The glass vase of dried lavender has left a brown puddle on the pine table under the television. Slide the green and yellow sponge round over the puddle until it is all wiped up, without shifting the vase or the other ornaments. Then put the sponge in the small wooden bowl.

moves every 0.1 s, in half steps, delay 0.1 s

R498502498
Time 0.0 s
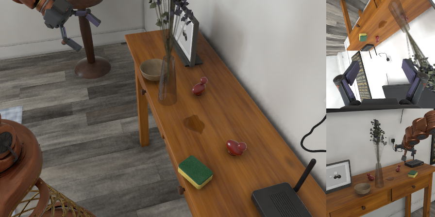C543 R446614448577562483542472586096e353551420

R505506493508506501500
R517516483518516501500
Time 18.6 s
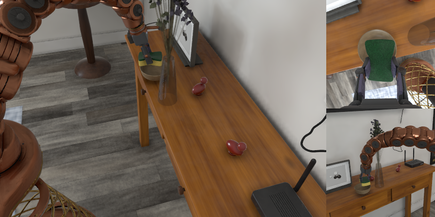C543 R487670509529595507505506400044e427583463

R497506492
R497506492
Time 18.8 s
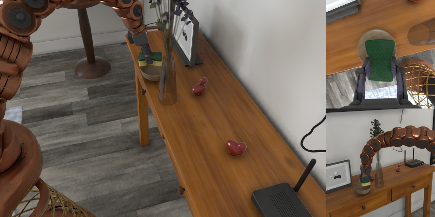C543 R487671509529595507505506400044e427583463

hold
R495502497498500500500
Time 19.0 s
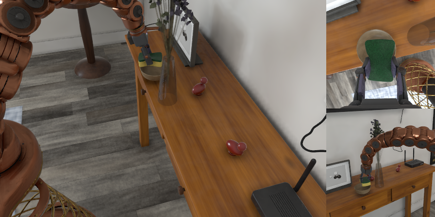C543 R487671508529595507505506400044e427583463

hold
R497502496
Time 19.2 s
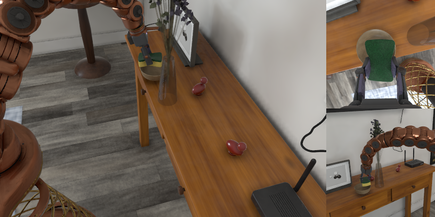C543 R486671508529596507505505400044e427583463

R502506502
R515514516
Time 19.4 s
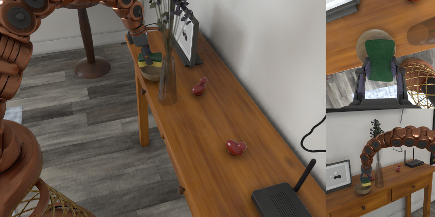C543 R486671508529596506505505400044e427583463

R523528524
R520540521
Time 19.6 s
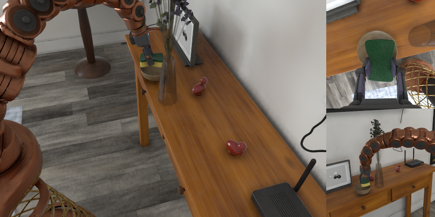C543 R489673510529596506505505400044e430585464

R510546510
R501546506
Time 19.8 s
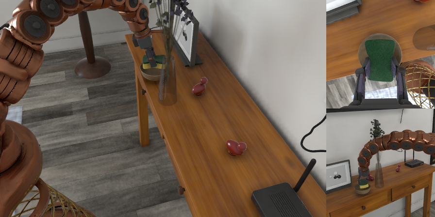C543 R491678512528596505505504400044e434589465

R496538503
R496528499
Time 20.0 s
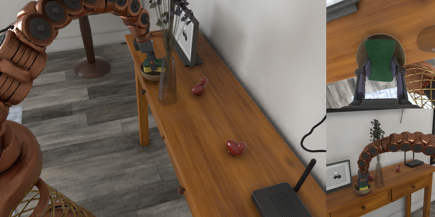C543 R491682513529596506505505400044e436593466

R495520497
hold
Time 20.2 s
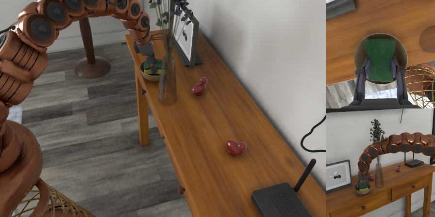C543 R491685513529596506505505400044e436595466

R494506499500498500500
R494502499
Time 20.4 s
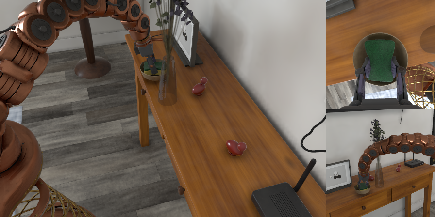C543 R491685513529596506505505400044e436595466

hold
hold
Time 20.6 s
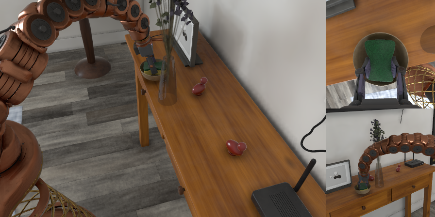C543 R491685513529595506505505400044e436595466

hold
R496502499500500500531
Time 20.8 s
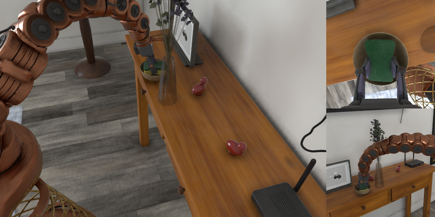C543 R491685513529595506505505400044e436595466

hold
hold
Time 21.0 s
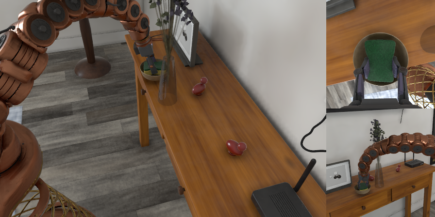C543 R491686513529595506505505400052e436595466

hold
hold
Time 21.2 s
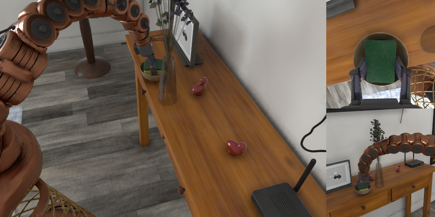C543 R491686513529595506505505400065e436595466

hold
R493494497
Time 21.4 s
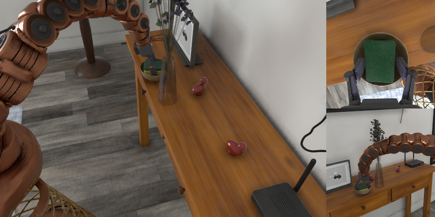C543 R491686513529595506505505400075e436595466

R491474495
R484454491
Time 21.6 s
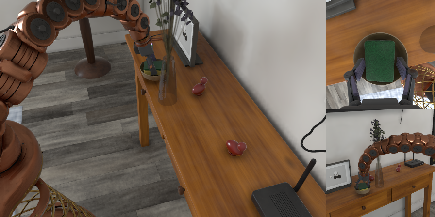C543 R491684513529595506505505400075e436595466

R472438479
R461434464
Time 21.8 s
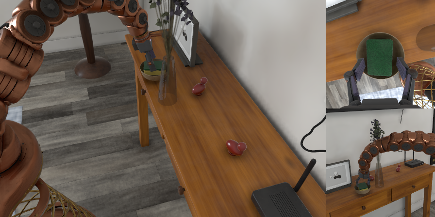C543 R490680512529595507505506400075e433591466

R453442453
R453454449
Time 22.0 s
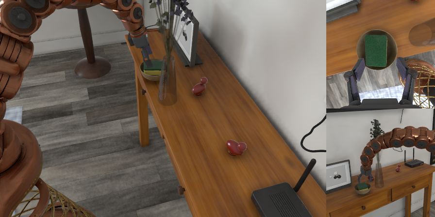C543 R486671507530595508505506400075e427584464

R458462455
R465470463
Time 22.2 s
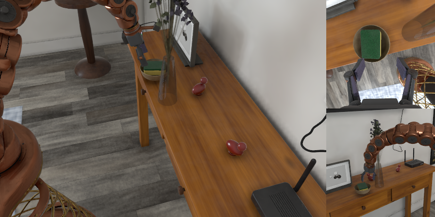C543 R481667502529595508505507400075e420578462

R474476470
R484484480
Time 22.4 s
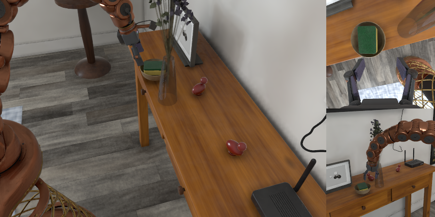C543 R478663499529595508505506400075e416574460

R492494489
R497498494
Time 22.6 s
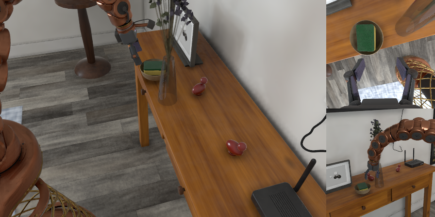C543 R477662497529595507505506400075e414572459

hold
hold
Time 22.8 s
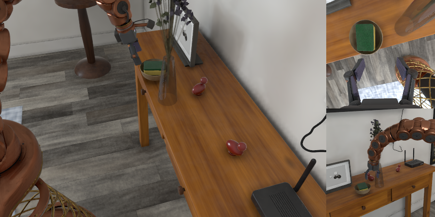C543 R476662497529595507505505400075e413572459

hold
hold
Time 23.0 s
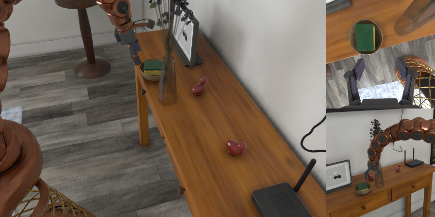C543 R476662497529596506505505400075e413572459

hold
R502498498
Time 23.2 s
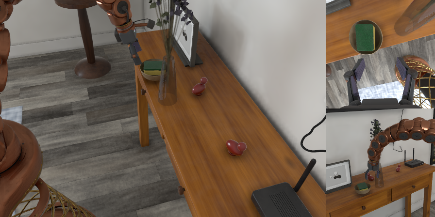C543 R476662497529596506505505400075e414572459

hold
hold
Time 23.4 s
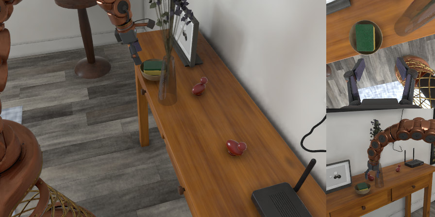C543 R477662497529596506505505400075e414572459

hold
hold
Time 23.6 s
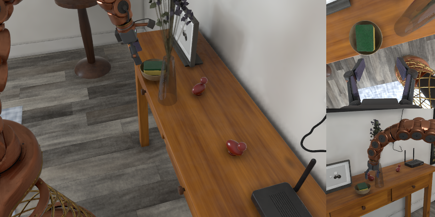C543 R477662497529596506505505400075e414571459

hold
hold
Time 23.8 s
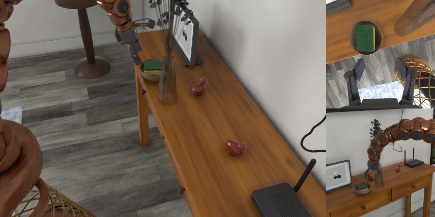C543 R477662497529596506505505400075e414571459

hold
hold
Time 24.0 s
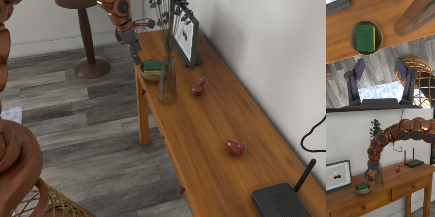C543 R477662497529596506505505400075e414571459

hold
hold
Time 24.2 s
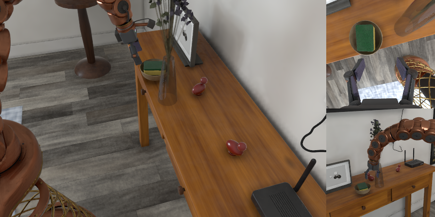C543 R477662497529596506505505400075e414571459

hold
hold
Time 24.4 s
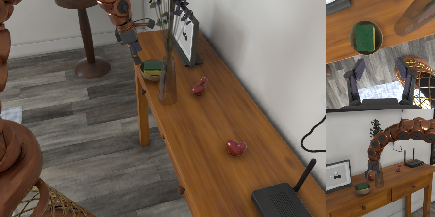C543 R477662497529596506505505400075e414571459

hold
hold
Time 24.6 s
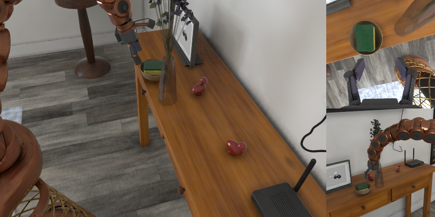C543 R477662497529596506505505400075e414571459

hold
hold
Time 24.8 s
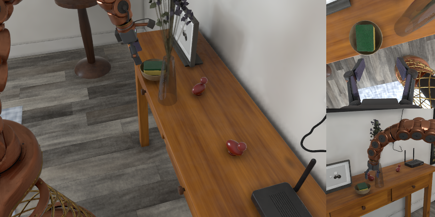C543 R477662497529596506505505400075e414571459

done
